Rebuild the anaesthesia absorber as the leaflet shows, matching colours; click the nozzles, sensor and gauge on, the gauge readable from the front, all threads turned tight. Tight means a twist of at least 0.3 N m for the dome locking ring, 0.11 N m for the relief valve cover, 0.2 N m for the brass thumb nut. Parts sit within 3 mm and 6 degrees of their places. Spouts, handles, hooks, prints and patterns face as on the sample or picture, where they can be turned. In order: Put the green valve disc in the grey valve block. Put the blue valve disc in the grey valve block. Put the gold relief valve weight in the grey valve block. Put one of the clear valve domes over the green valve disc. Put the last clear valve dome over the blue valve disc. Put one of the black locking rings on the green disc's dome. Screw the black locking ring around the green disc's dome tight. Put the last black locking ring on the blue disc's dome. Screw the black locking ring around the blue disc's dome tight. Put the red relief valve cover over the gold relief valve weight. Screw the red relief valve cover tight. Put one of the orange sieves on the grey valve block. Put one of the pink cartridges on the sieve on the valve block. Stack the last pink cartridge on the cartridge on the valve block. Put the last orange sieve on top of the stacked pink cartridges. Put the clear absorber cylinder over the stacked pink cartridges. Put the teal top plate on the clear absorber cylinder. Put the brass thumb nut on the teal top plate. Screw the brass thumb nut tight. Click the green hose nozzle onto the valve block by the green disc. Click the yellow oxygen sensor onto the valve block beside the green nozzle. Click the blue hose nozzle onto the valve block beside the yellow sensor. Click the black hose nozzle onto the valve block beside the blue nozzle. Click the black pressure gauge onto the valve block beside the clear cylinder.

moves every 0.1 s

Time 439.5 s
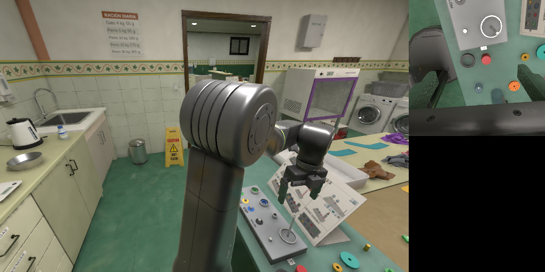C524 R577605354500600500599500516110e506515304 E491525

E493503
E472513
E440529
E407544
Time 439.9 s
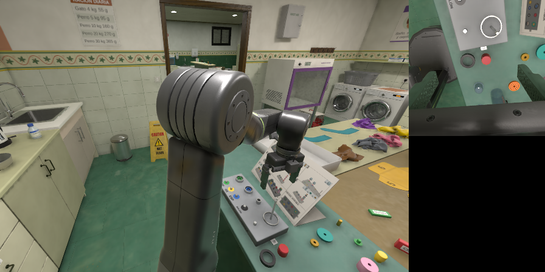C527 R564604362500600500597500525110e498514304 E485528

E384554
E379557
E391551
E420538
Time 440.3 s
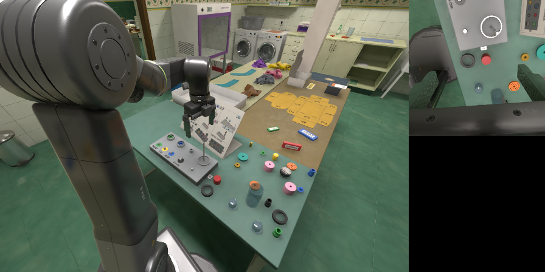C540 R494599380500600500574500568110e463510298 E457541

hold
hold
hold
hold
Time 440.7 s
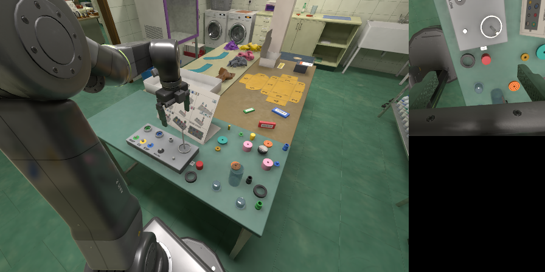C545 R471598378500600500562500579110e453508293 E448545

hold
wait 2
R506503502500501500500
R513507507500503500500
R523512513500507500500
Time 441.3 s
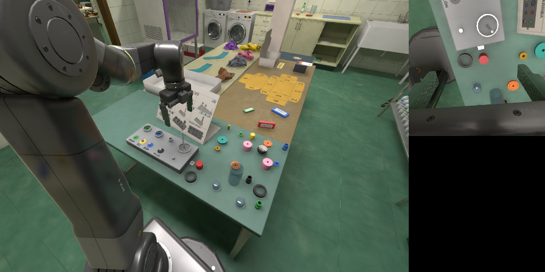C545 R474600381500600500564500577110e453509296 E448545

R530516518500509500500
R537520521500511500500
R539522523500512499500
R540522524501512499500
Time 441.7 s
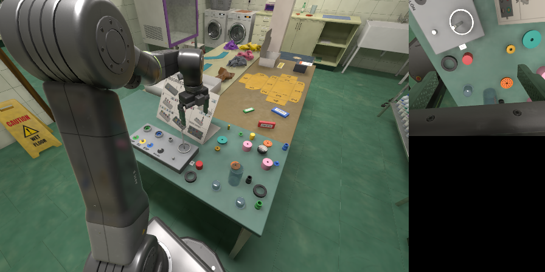C545 R490609390500600499576500565110e459513309 E448545

R540522523501512500500
R540522523500513500500
R540522523500513499500
R540522524501512499500
